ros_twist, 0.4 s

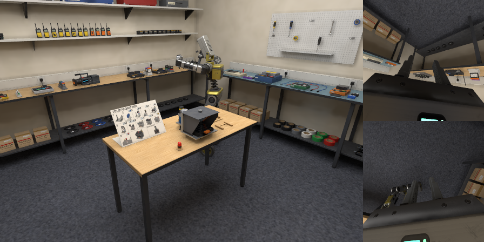R 306 -399 368, 26 0 -97, 0 -100 0, 30. L 467 -122 327, 8 -63 -77, 99 14 0, 49. Base. Camera -709 2767 874, 35 -85 -39, -93 -38 -1

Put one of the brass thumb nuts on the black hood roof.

right_twist: {linear: {x: 0.000, y: 0.000, z: 0.000}, angular: {x: 0.00, y: 0.00, z: 0.00}}
right_gripper: {position: 0.030}
left_twist: {linear: {x: 0.000, y: 0.000, z: 0.000}, angular: {x: 0.00, y: 0.00, z: 0.00}}
left_gripper: {position: 0.049}
cmd_vel: {linear: {x: 0.231, y: 0.007}, angular: {z: 0.165}}
